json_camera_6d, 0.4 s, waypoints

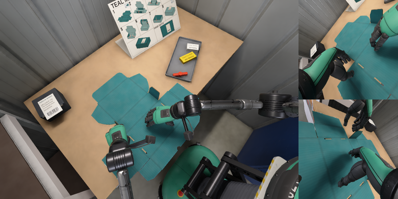R 52 118 686, 1 43 90, -100 0 2, 96, tips 16 -12 123, 21 106 124, 3 107 126, -13 107 122, -28 104 102. L -103 165 620, 4 46 89, 42 80 -43, 34, tips 15 -23 124, 21 -72 125, 4 -72 125, -12 -73 122, -28 -75 109. Base. Camera 1504, -1 -43 -90
{"right": {"position": [0.052, 0.118, 0.686], "rotation": [-0.010, 0.904, -0.427, -1.000, -0.004, 0.016], "gripper": 0.096, "thumb": [0.016, -0.012, 0.123], "index": [0.021, 0.106, 0.124], "middle": [0.003, 0.107, 0.126], "ring": [-0.013, 0.107, 0.122], "little": [-0.028, 0.104, 0.102]}, "left": {"position": [-0.103, 0.165, 0.620], "rotation": [0.905, -0.392, 0.163, 0.423, 0.799, -0.427], "gripper": 0.034, "thumb": [0.015, -0.023, 0.124], "index": [0.021, -0.072, 0.125], "middle": [0.004, -0.072, 0.125], "ring": [-0.012, -0.073, 0.122], "little": [-0.028, -0.075, 0.109]}, "base": [0.000, 0.000, 0.000]}

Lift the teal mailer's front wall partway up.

{"right": {"position": [0.049, 0.095, 0.698], "rotation": [0.302, 0.859, -0.413, -0.953, 0.279, -0.117], "gripper": 0.096, "thumb": [0.016, -0.012, 0.123], "index": [0.021, 0.106, 0.124], "middle": [0.004, 0.107, 0.125], "ring": [-0.012, 0.107, 0.121], "little": [-0.028, 0.104, 0.102]}, "left": {"position": [-0.063, 0.186, 0.607], "rotation": [0.981, -0.185, 0.049, 0.191, 0.923, -0.334], "gripper": 0.036, "thumb": [0.015, -0.021, 0.124], "index": [0.021, -0.073, 0.125], "middle": [0.004, -0.072, 0.125], "ring": [-0.012, -0.073, 0.122], "little": [-0.028, -0.075, 0.109]}, "base": [0.000, 0.000, 0.001]}
